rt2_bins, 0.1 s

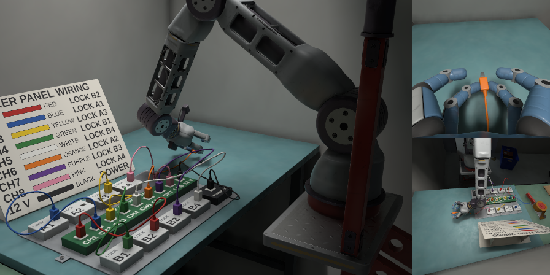R 830 -214 40, 1 -84 -54, -100 0 -2, 45, tips 18 -30 130, 18 31 129, -18 19 147, -18 -8 143. Base. Camera 50 986 533, 50 -81 -31, -85 -53 1

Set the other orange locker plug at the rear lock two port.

0 125 133 148 130 121 131 164 128 128 128 128 128 128 128 128 128 128 128 128 128 128 128
